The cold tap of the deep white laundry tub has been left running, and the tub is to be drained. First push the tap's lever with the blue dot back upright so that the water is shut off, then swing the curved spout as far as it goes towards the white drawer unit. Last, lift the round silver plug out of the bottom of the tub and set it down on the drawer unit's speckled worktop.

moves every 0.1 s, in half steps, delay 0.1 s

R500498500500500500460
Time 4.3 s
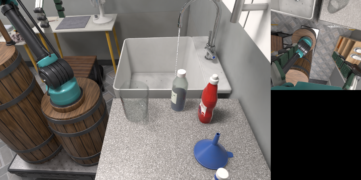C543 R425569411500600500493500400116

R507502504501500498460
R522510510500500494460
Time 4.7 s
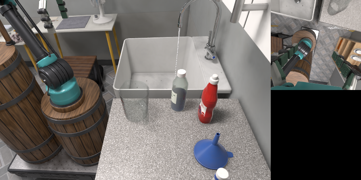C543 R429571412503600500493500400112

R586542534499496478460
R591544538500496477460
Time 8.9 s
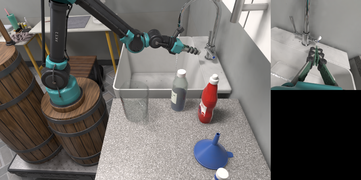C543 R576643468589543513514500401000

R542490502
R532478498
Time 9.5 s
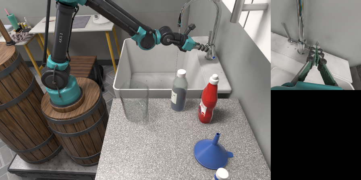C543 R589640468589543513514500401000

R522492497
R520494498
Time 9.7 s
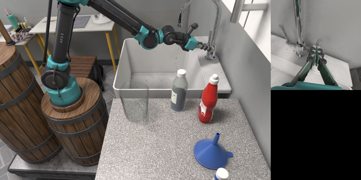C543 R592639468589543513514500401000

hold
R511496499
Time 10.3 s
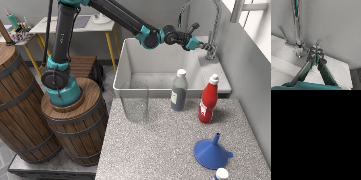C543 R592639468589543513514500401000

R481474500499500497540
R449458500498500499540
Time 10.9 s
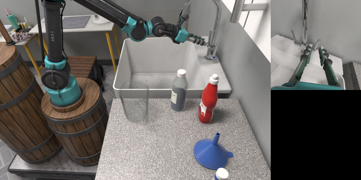C543 R576625467589543513515500401031

R409432500
R410434498
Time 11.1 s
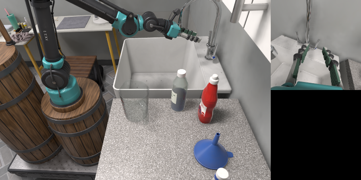C543 R566618467590542513515500401050

R411436501500500500500
R414438517
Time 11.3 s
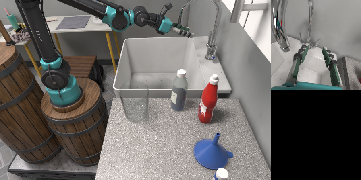C543 R556611467590543513515500401050

R420444536
R437460565
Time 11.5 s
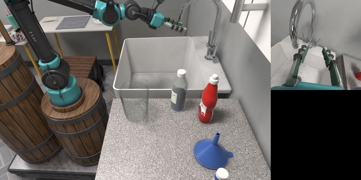C543 R547605470589543513514500401050

R460478586
R493496582
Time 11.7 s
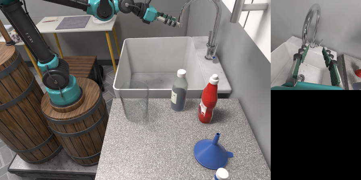C543 R540601477589543513514500401050

R520510564
R541520540
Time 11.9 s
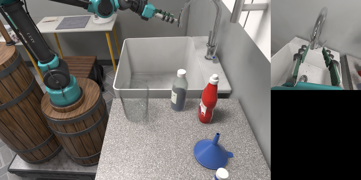C543 R541602486590543513514500401050

R549524519500500500470
R546520507
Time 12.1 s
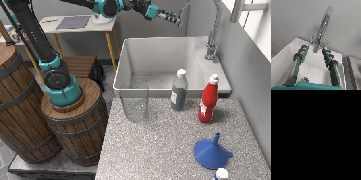C543 R546604489590542513514500401050

R535514504
R518506502
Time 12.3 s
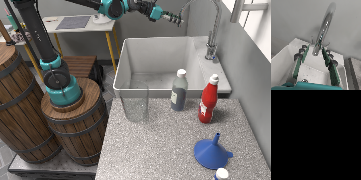C543 R551606490590542512514500401044

hold
hold
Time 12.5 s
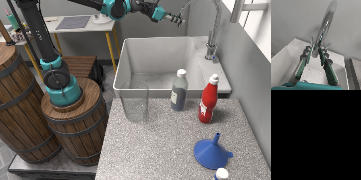C543 R552607490590543513514500401022

hold
hold
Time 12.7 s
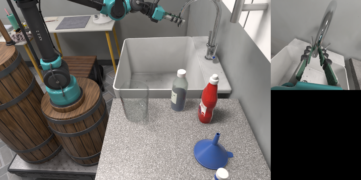C543 R552607490590543512514500401022

R498498499500498500497
hold
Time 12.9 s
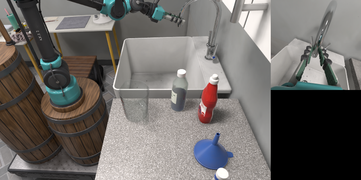C543 R552607490590543513514500401022

hold
hold
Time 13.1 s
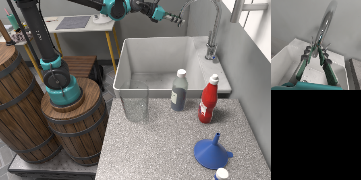C543 R552607490590543513515500401022

R497498484500498500500
R498498463500494500500
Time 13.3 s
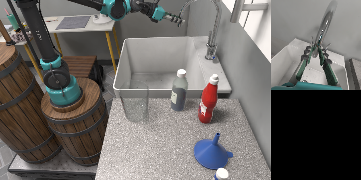C543 R552607490590543513515500401022

R503498436500488500500
R510498417500484500500
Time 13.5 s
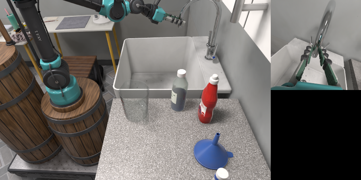C543 R552607485589543517518500402022

R519498409500484500500
R527498410500484500500
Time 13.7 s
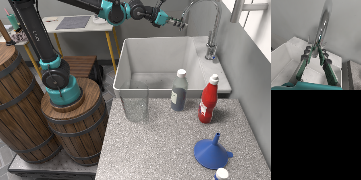C543 R553607476588543523525500403022

R538498414500482500500
R548498415500482500500
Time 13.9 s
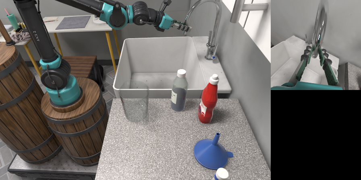C543 R557607466586543529532501405022

R556498424498482499500
R559498434498484499500
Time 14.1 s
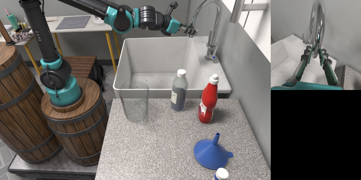C543 R563607457583543535539501408022

R549498451501488498500
R534498469501492498500
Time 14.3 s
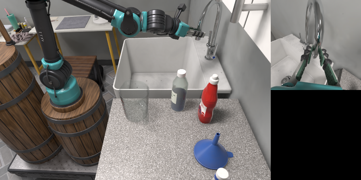C543 R569607450581543540544500410022

R521498482498496499500
R517498487497496501500
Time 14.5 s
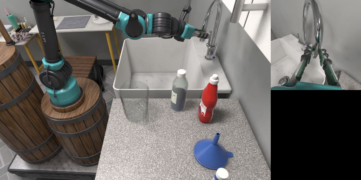C543 R572607448580542543547500412022

R510498491
R504498495
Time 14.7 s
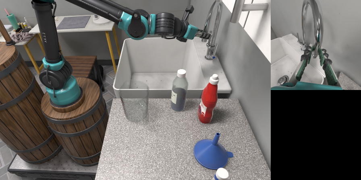C543 R574607447579543544549500413022

hold
hold
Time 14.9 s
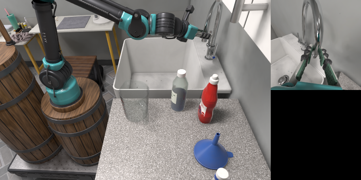C543 R574607447579543545549500413022

R504498495501502498528
hold
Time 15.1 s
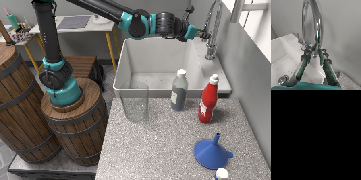C543 R574607447579543545549500413022

hold
hold
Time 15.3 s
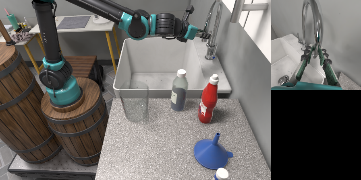C543 R574607447579542545549501413022

hold
hold
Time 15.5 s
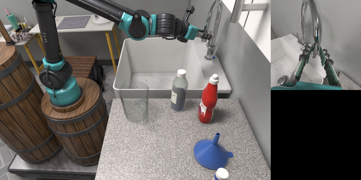C543 R574607446579542544549500413034

hold
hold
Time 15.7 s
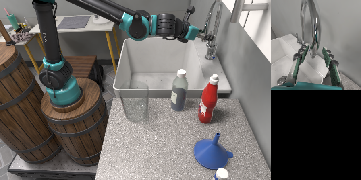C543 R574607446579542544548500413050

R492500499
R481508493499500502500
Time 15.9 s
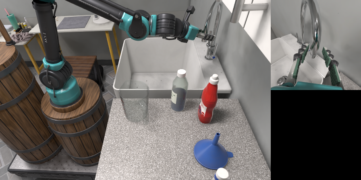C543 R574607446579542544548500413050

R465524486497500503500
R445542477496502507500
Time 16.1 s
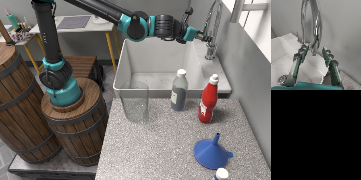C543 R572609445579543544548500413050

R433560481494502513500
R436574508488502521500
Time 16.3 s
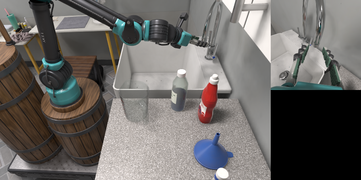C543 R565615442578546542548500412050

R449582537485502526500
R458584555483504530500
